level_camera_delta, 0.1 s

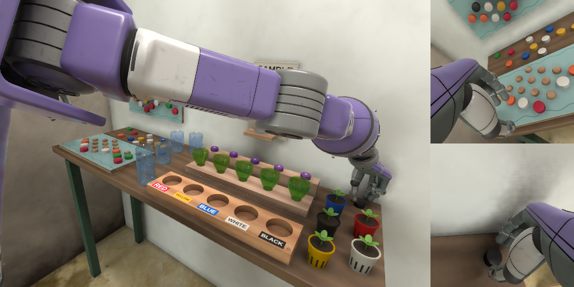R 437 355 538, 0 100 0, 96 0 27, 37, tips 15 21 124, 23 73 126, 7 73 125, -10 40 66. L -568 222 797, 0 100 0, -33 0 -94, 33, tips 15 -23 124, 24 -70 125, 6 -71 126, -10 -41 65. Base. Camera 1189, 1 36 93, 100 -4 0

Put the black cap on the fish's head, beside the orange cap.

R500503500t500500500r500500500 L500500500500500500501t500500500i500500500m500500500r500500500 B500500500
